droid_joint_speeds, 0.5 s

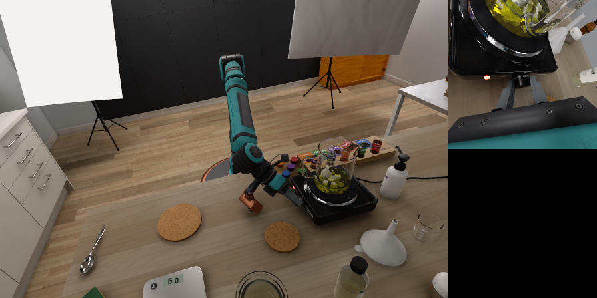R joints 14 -6 115 54 56 41, 682 0 949, 51 56 -65, 81 -5 59, 31. Base. Camera 1166 -327 1603, -79 17 -59, 28 95 -12

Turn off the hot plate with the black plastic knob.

[0.00, 0.00, 0.00, 0.00, 0.00, 0.00, 1.00, 0.000, 0.000, 0.000]
